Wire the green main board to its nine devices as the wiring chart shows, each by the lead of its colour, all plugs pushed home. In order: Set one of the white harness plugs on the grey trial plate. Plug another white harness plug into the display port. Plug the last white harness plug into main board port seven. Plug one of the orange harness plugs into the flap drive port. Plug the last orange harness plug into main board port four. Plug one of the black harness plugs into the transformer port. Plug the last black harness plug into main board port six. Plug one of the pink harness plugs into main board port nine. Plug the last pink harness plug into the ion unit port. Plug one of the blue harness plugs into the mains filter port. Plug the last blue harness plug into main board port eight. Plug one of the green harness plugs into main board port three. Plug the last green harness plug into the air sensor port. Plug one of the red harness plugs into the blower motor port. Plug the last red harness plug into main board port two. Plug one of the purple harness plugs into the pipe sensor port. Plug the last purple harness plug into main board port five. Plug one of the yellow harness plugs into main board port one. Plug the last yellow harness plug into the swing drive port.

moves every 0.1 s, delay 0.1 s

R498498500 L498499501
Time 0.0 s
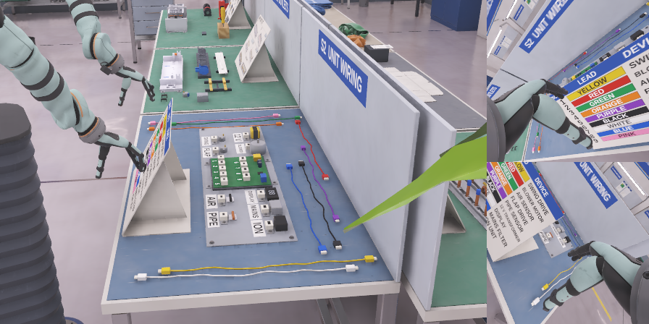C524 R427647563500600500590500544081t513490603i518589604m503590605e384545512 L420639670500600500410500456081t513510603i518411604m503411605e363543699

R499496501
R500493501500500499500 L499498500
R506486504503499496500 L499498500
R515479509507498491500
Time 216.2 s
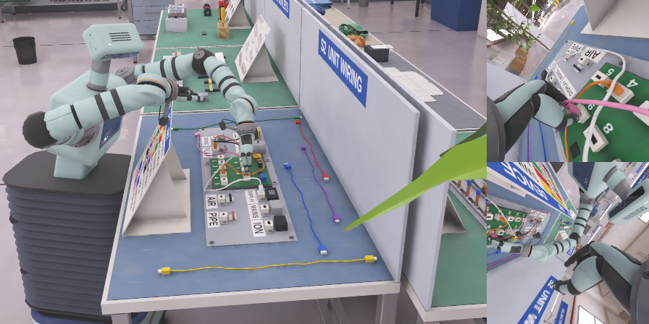C524 R470627640585531542455504589020t513517604i513562605m506537563e376628585 L504702678506600500491500600005t511473604i513447605m505462553e466633760

L501505501501501500500
L501505502501507500500
L499506502500508500500
L498507502
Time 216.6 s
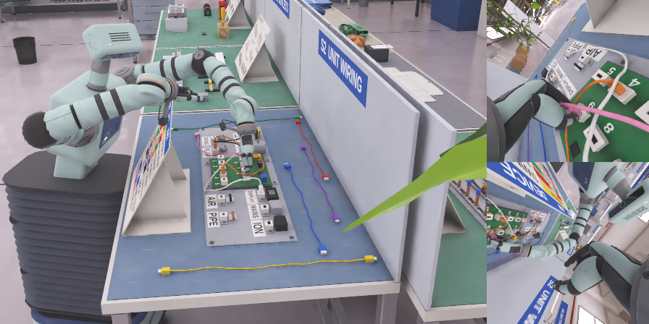C524 R470627640585531542455504589020t513517604i513562605m506537563e376628585 L504702678506600501491500600005t512473604i513447605m505462553e466633759

L498505501500500500500
L498505501500498501500
L498506501
L499507501
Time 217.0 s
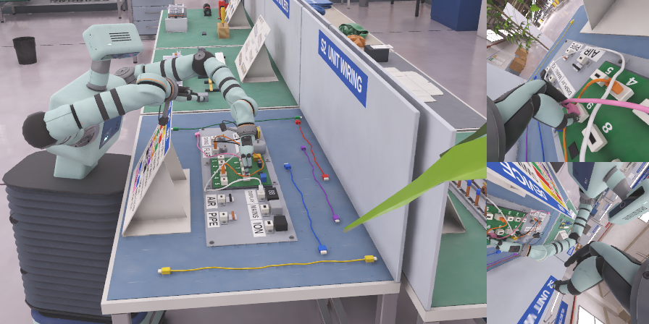C524 R470626640585531542455504589020t513517604i513562605m506537563e376628585 L504703678506600500491501600005t511473604i513447605m505462553e466634760

hold
hold
L500501501500500500500t505468484i506533482
L499501501t503481493i503521491m500501502
L499502501501500500500t502500499i501501498m500501506
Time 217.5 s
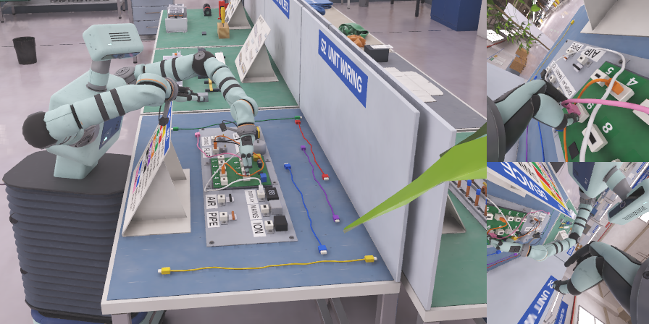C524 R470627640585531542455504589020t513517604i513562605m506537563e376628585 L504703678506600500491501600006t512473604i514447605m505462553e466634760

L498499501t500510501i497492500m500500507
L498487502t499510501i491490500m500499506
L500471504499500500500t499510500i494490500m500500505
L501456510497500501500t500504500i497496500
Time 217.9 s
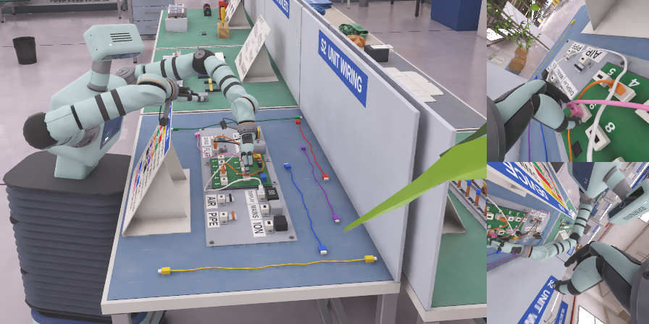C524 R470627640585531542455504589020t513517604i513562605m506537563e376629585 L504699678506600500491500600017t512481605i513440606m505463560e466633760

L500449519495500501500i500499500m500500501
L498451530492501502500t501499500i501501500m500500501
L495458541490501503500
L493466549489500504500t500499500i500501500
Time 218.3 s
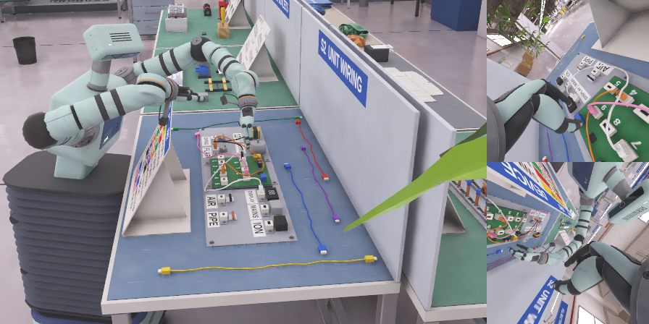C524 R470626640585531542455504589020t513517604i513562605m506537563e376628585 L504679687504599491491510599021t513484605i513437605m505463562e463624772

L490473554490500505500
L488478556492500506500
L487481556494499506500
L486481555497499505500
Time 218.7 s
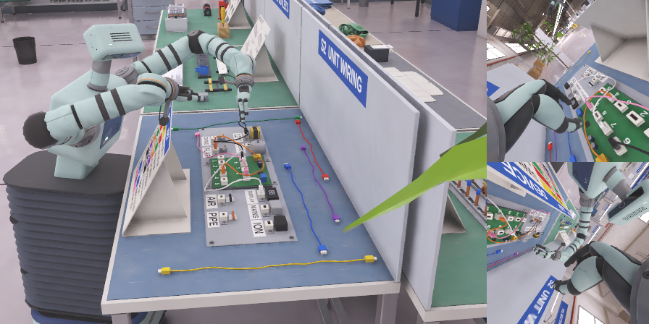C524 R470627640585531542455504589020t513517604i513562605m506537563e376628585 L500669707499598478490522597020t513483605i513438605m505463563e457623798

L485480555499498504500
L484478553500498502500
L483478553502498501500
L481477552503497499500
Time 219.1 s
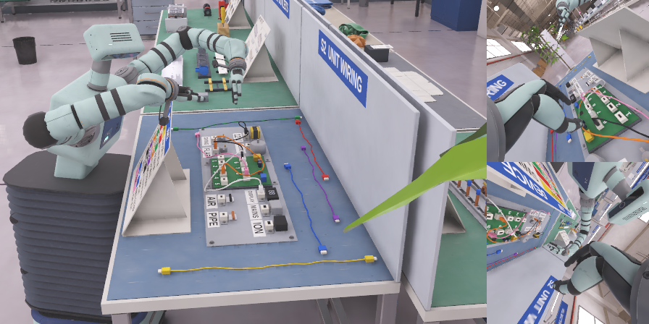C524 R470627640585531542455504589020t513517604i513562605m506537563e376628585 L494660730496597474485525596020t513483605i513438605m505463563e445623817

L480478549503497498500
L482482540502497497500
L486488529502498497500
L492493516502499499500
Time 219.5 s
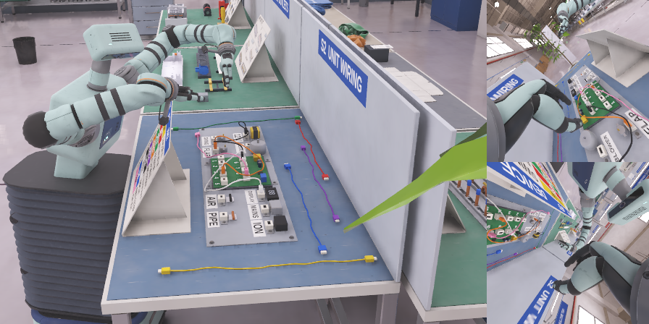C524 R470626640585531542455504589020t513517604i513562605m506537563e376628585 L486651752502597477481523596020t513483605i513438605m505463563e429625830

hold
L500499500
hold
hold
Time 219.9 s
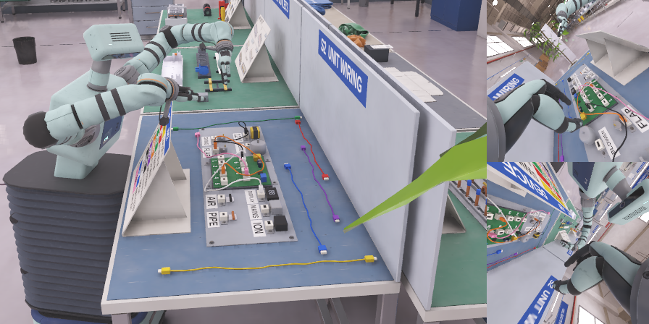C524 R470627640585531542455504589020t513517604i513562605m506537563e376628585 L485650755502598478481522596020t513483605i513438605m505463563e426626832

hold
hold
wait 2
B499504504
L498498500 B498515517
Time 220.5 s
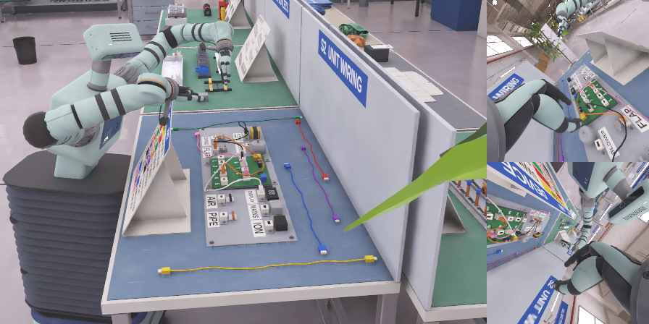C524 R470627640585531542455504589020t513517604i513562605m506537563e376628585 L485650755502598478481521596020t513483605i513438605m505463563e426626832

B496530533
B493543546
L500501510 B491550555
B490551557
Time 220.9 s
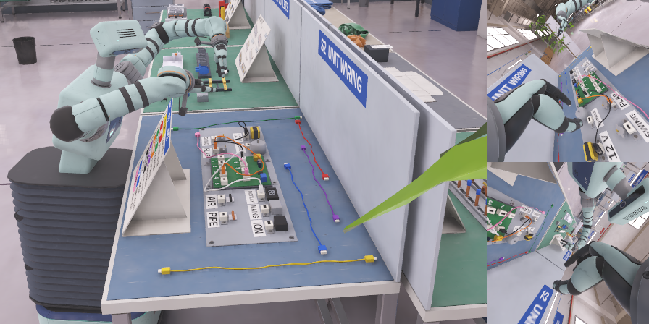C524 R478627668580531551445504583020t513517604i513562605m506537563e388628600 L480650784504598479470521593020t513483605i513438605m505463563e415626851

B491547551
B494537540
B497523526
hold
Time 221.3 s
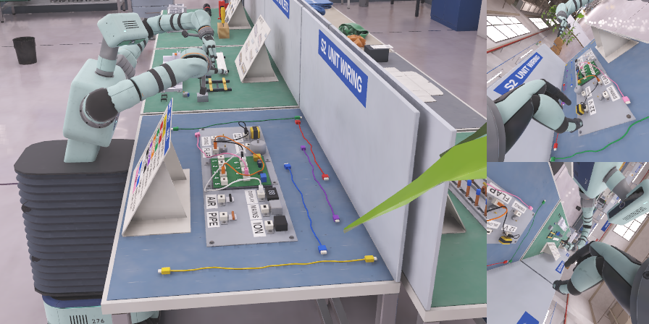C524 R482626707572531562434505575020t513517604i513562605m506537563e405628627 L468650821507597479458522588020t513483605i513438605m505463563e394626879

hold
hold
hold
hold
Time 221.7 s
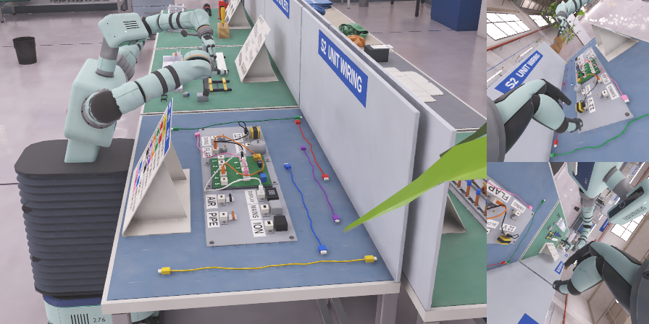C524 R484627706572531563433504574020t513517604i513562605m506537563e407629630 L468650820507598480457521588020t513483605i513438605m505463563e392626881

hold
hold
hold
hold
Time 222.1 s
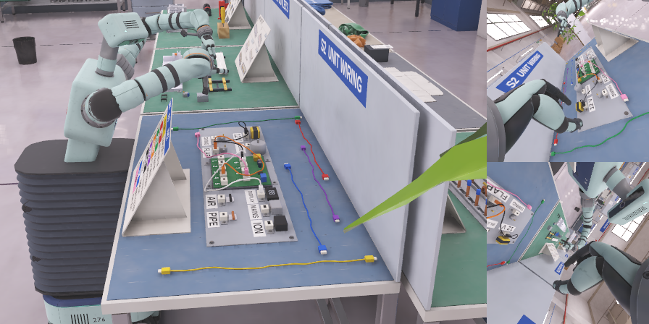C524 R483627707572531562433504574020t513517604i513562605m506537563e407628630 L468650822507598479457522588020t513483605i513438605m505463563e392626881

hold
R495492508502500493500
R492486517504499485500
R490482526506498478500
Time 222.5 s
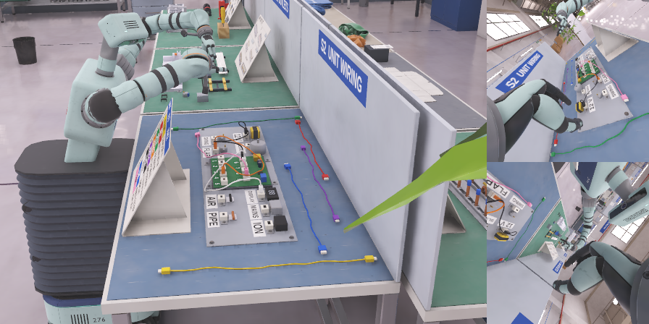C524 R482625709574524563434508574020t513517604i513562605m506537563e406629629 L468650821507598480457521588020t513483605i513438605m505463563e392626881

R488480533507498472500
R487483537506498470500
R487487539505498471500
R487491540503498473500
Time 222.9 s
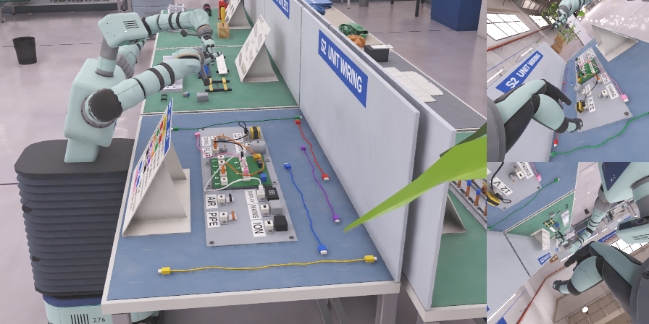C524 R478616724574488566439528574020t513517604i513562605m506537563e407628630 L468650821507598480457521588020t513483605i513438605m505463563e392626881

R487496541501498476500
R486503544499498478500
R485510547496499480500
R484519549493499485500
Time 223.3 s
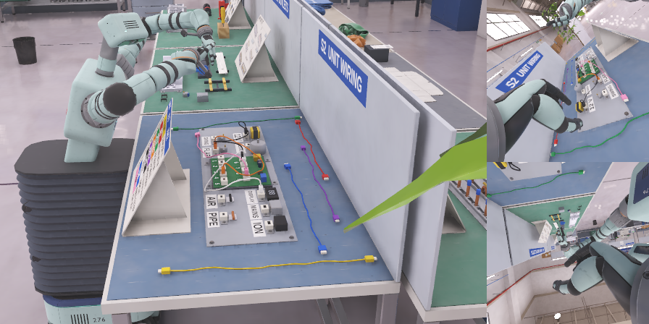C524 R472616743564464568450548572020t513517604i513562605m506537563e415625634 L468650821507598480457521588020t513483605i513438605m505463563e392626881

R483528548489498491500
R483536543486497498500
R484542538484496504500
R485547531482495511500
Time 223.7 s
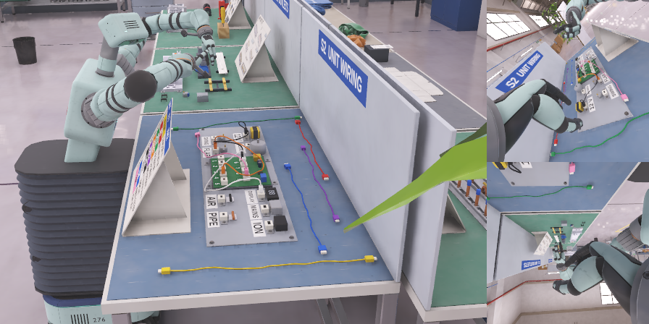C524 R466630763558470576453564561020t513517604i513562605m506537563e428619645 L468650821507598480457521588020t513483605i513438605m505463563e392626881

R487550525480495515500
R488551519480494518500e507466546
R490552514480494521500e508472549
R492552509480493523500
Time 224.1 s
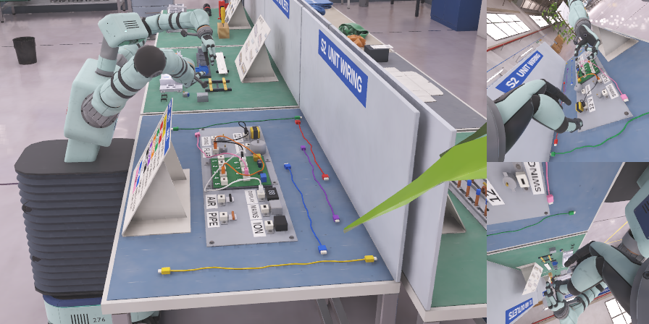C524 R460654774553507585433564537020t513517604i513562605m506537563e433606662 L468650821507598480457521588020t513483605i513438605m505463563e392626881

R493553505481492524500
R494552501482491524500
R495551498483491525500e526516541
R496551495484490525500
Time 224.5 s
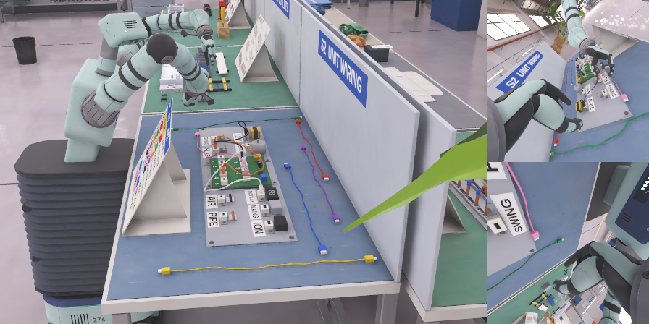C524 R457679776532546583410542511020t513517604i513562605m506537563e440602683 L468650822507598480457521588020t513483605i513438605m505463563e392626881

R497549493486490524500
R497539495489492520500
R497527497493495514500
R498514498497497507500e511520506
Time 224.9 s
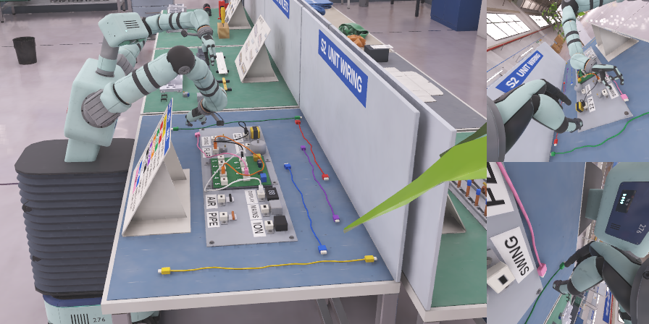C524 R455699774502568574401511493020t513517604i513562605m506537563e451614697 L468650822507598480457521588020t513483605i513438605m505463563e392626881

R499504499499499502500e507513499
R499500499
hold
hold
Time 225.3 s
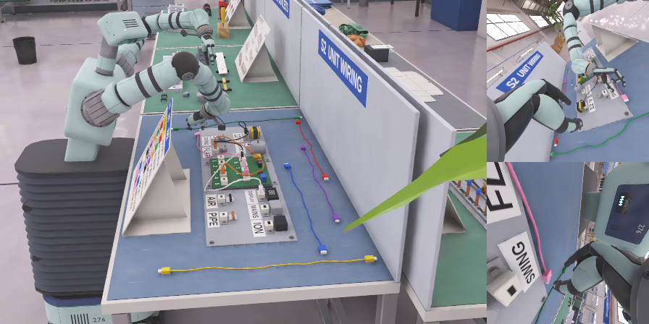C524 R455702774498569572401507491020t513517604i513562605m506537563e454619698 L468650821507598480457522588020t513483605i513438605m505463563e391625881

hold
hold
hold
hold
hold
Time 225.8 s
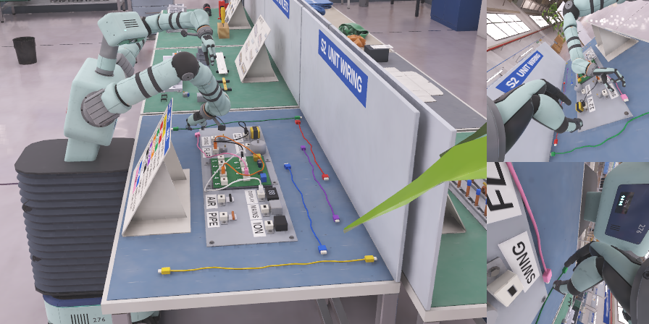C524 R455702774499569572401507492020t513517604i513562605m506537563e454620698 L468650821507598480457522588020t513483605i513438605m505463563e391625881

hold
R500499498
hold
R499498499
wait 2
R498506504499499498500
